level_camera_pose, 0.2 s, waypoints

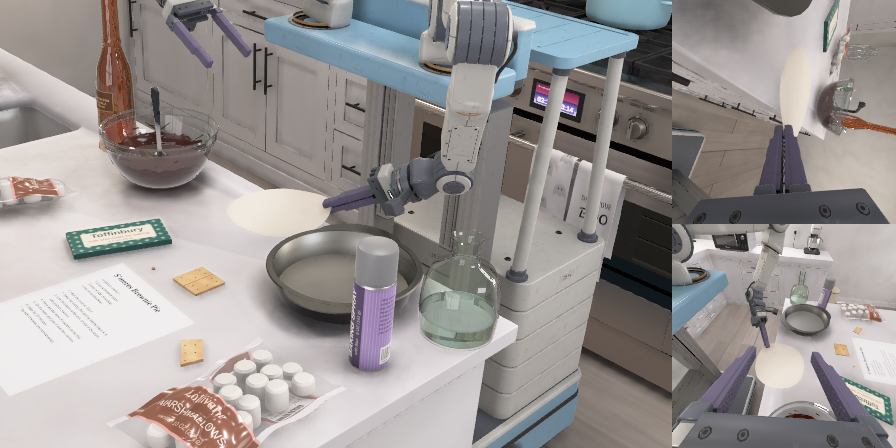R -173 473 1540, 65 52 -56, -67 3 -75, 80. L 28 720 1453, -84 46 30, -49 -87 -3, 2. Camera 738, 2 46 89, 100 -5 0
R457618635565552444433503425080 L507680613416546530451413497002

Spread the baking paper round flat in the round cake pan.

L506673612416546530451413497000
